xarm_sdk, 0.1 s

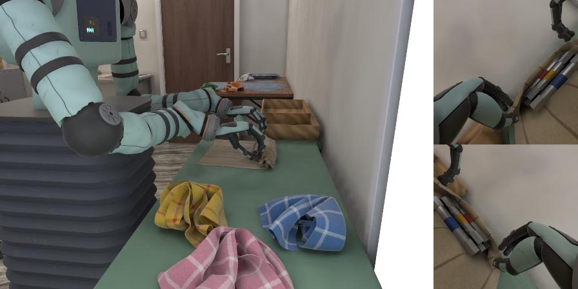R 461 7 38, 56 9 -82, 81 13 57, 14, tips 13 26 104, 18 53 105, 4 52 105. L 463 193 38, 56 -11 -82, -81 15 -57, 14, tips 13 -26 105, 18 -52 105, 3 -53 105. Base. Camera 482 -786 297, -14 95 -29, 99 14 -1
right.set_servo_cartesian([460.5, 6.8, 37.8, 145.1, -0.1, 99.1])
right.set_gripper_position(152)
right.move_thumb(12.7, 25.7, 104.4)
right.move_index(18.0, 53.0, 105.2)
right.move_middle(3.8, 52.4, 104.9)
left.set_servo_cartesian([463.4, 193.5, 38.4, -145.0, -0.2, -100.7])
left.set_gripper_position(146)
left.move_thumb(12.7, -26.0, 104.7)
left.move_index(17.9, -52.3, 105.5)
left.move_middle(3.5, -52.6, 105.3)
base.move(0.0, 0.0, 0.0)

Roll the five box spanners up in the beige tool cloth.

right.set_servo_cartesian([459.4, 6.9, 38.4, 145.1, -0.1, 99.1])
right.set_gripper_position(213)
right.move_thumb(12.8, 22.9, 104.4)
right.move_index(17.9, 55.1, 105.2)
right.move_middle(3.8, 55.2, 105.0)
left.set_servo_cartesian([462.2, 193.5, 39.2, -145.0, -0.2, -100.7])
left.set_gripper_position(200)
left.move_thumb(12.7, -24.4, 104.7)
left.move_index(17.9, -54.6, 105.4)
left.move_middle(3.5, -54.3, 105.2)
base.move(0.1, 0.0, 0.0)
